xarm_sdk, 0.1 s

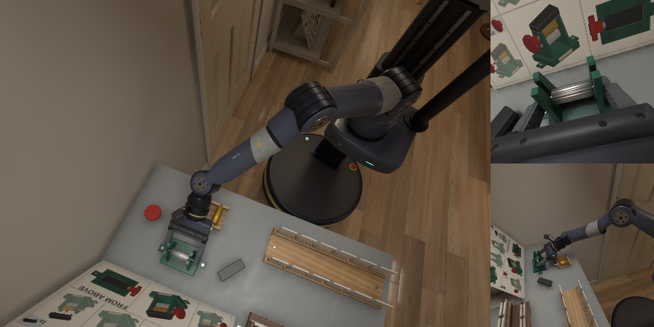R 789 -253 51, 83 21 -52, 24 -97 0, 84. Camera 782 -117 859, -38 -17 -91, -57 82 9
arm.set_servo_cartesian([789.0, -253.0, 50.9, -179.7, -58.5, 13.8])
arm.set_gripper_position(652)

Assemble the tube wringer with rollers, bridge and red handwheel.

arm.set_servo_cartesian([789.2, -252.9, 50.8, -180.0, -58.5, 14.0])
arm.set_gripper_position(757)
